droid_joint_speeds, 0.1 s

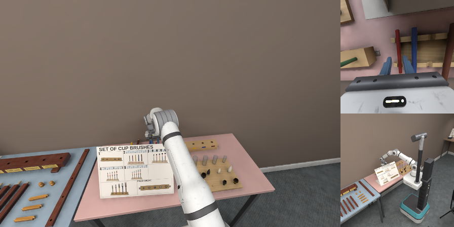R joints -9 63 66 -5 62 -159, 700 90 71, -17 -10 -98, 14 98 -13, 31. Torso joints 549. Base. Camera 10 131 819, 81 -18 -56, -22 -98 0

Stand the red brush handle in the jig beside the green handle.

[0.01, 0.20, -0.14, 0.00, -0.06, 0.00, 0.72, -0.002, 0.000, 0.000, 0.00]
